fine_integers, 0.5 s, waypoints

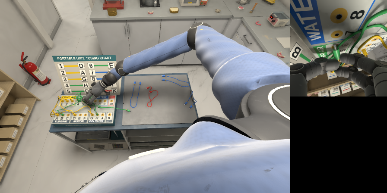R 723 128 95, 12 80 -59, -89 35 29, 0, tips 0 -10 160, 15 11 160, -15 3 160. Base. Head -25 58. Camera 120 -35 900, 47 -22 -85, -43 -90 0
72315,12787,9512,-11942,20620,9463,0,0,-1017,15979,1517,1113,16018,-1517,316,16041,0,0,0,-4414,10166

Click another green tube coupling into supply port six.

72134,12211,9600,-11949,20615,9491,0,0,-585,15719,1517,878,15951,-1517,48,15887,5,-6,-4,-4394,10165
